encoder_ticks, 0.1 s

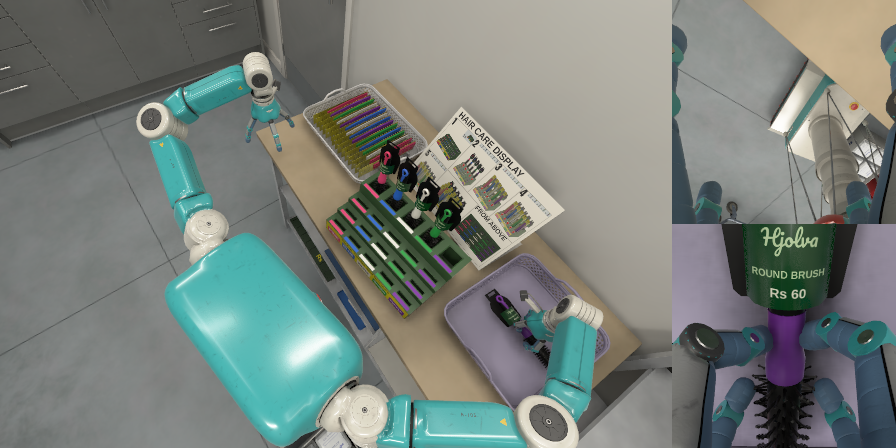R joints 93 72 -97 69 109 -78 69, 550 -474 32, 0 0 -100, 54 -84 0, 39, tips 0 -16 122, 20 0 122, 0 36 123, -35 0 123. L joints 78 96 -48 101 -71 108 12, 401 457 201, 0 -1 -100, 96 -30 1, 126, tips 0 73 123, 73 0 123, 0 -73 123, -73 0 123. Torso joints 323. Base. Camera 23 -188 981, 34 31 -89, 72 -69 4
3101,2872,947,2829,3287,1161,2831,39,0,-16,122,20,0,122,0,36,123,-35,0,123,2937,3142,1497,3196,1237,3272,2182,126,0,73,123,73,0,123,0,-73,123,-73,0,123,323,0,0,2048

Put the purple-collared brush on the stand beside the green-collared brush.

3111,2875,950,2830,3287,1149,2833,23,0,-5,116,3,0,114,0,16,117,-16,0,117,2936,3142,1497,3196,1238,3272,2181,126,0,73,123,73,0,123,0,-73,123,-73,0,123,323,0,0,2048
